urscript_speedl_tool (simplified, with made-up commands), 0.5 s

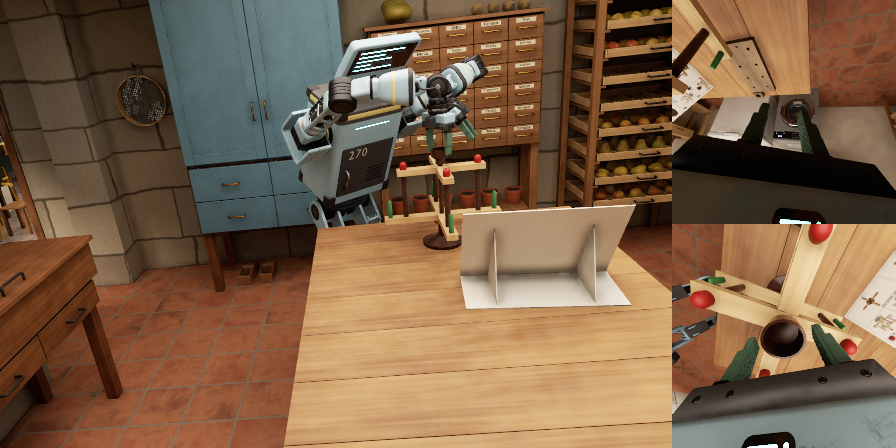R 299 428 1683, 0 100 0, 52 0 -85, 74. L 460 442 1896, 52 82 -23, 43 -1 90, 40. Base. Camera 1567, -4 36 93, 99 11 0

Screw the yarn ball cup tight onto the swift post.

right: speedl(in_tool([-0.001, -0.002, -0.157, 0.00, 0.00, 0.00]), a=5)
right: rq_move(83)
left: speedl(in_tool([0.000, 0.000, 0.000, 0.00, 0.00, 0.00]), a=5)
left: rq_move(161)
set_base([0.000, 0.000, 0.000])
